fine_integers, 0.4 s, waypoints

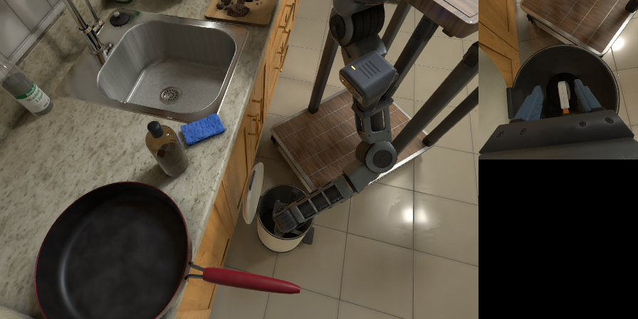R 615 222 389, -36 -36 -86, -71 70 0, 62. Camera 914 473 1534, -18 -42 -89, -87 49 -5
61487,22206,38862,10208,-24300,2796,6194

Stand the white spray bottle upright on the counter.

61377,22384,33423,10098,-24328,2770,6194
